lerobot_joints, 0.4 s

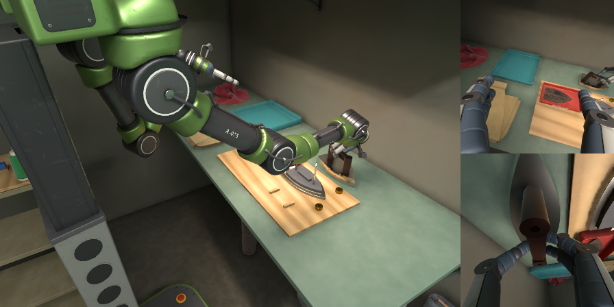R joints 4 42 49 16 -45 -160, 808 -182 993, 16 47 -87, -94 33 0, 20, tips 0 -18 144, 12 19 146, -12 19 146. L joints 14 9 143 52 -100 90, 550 223 1259, 82 0 -58, 0 -100 1, 126, tips 0 75 145, 12 -74 147, -12 -74 147. Torso joints 729. Base. Camera -109 -708 1646, 49 68 -55, 79 -61 -4
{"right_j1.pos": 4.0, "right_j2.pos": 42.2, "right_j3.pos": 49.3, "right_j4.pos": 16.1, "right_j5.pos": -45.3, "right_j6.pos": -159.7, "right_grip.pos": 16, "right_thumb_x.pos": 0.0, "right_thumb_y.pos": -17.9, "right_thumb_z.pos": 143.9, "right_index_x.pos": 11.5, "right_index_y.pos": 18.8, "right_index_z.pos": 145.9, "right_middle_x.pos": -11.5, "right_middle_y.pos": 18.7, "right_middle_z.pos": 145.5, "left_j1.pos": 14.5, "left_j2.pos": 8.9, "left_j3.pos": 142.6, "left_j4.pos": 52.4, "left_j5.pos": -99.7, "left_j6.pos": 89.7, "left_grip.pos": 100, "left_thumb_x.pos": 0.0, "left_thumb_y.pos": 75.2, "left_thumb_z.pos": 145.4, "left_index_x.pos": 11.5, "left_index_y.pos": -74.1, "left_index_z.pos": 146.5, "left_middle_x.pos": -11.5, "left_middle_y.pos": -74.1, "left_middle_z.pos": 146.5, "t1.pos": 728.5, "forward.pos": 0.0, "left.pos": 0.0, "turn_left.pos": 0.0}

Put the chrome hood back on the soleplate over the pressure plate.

{"right_j1.pos": 4.0, "right_j2.pos": 41.8, "right_j3.pos": 50.3, "right_j4.pos": 16.0, "right_j5.pos": -45.7, "right_j6.pos": -159.6, "right_grip.pos": 4, "right_thumb_x.pos": 0.0, "right_thumb_y.pos": 9.0, "right_thumb_z.pos": 130.0, "right_index_x.pos": 11.5, "right_index_y.pos": -4.7, "right_index_z.pos": 136.4, "right_middle_x.pos": -11.5, "right_middle_y.pos": -3.6, "right_middle_z.pos": 136.1, "left_j1.pos": 14.5, "left_j2.pos": 8.8, "left_j3.pos": 142.6, "left_j4.pos": 52.4, "left_j5.pos": -99.7, "left_j6.pos": 89.7, "left_grip.pos": 100, "left_thumb_x.pos": 0.0, "left_thumb_y.pos": 75.2, "left_thumb_z.pos": 145.4, "left_index_x.pos": 11.5, "left_index_y.pos": -74.1, "left_index_z.pos": 146.5, "left_middle_x.pos": -11.5, "left_middle_y.pos": -74.1, "left_middle_z.pos": 146.5, "t1.pos": 728.6, "forward.pos": 0.1, "left.pos": 0.0, "turn_left.pos": 0.0}
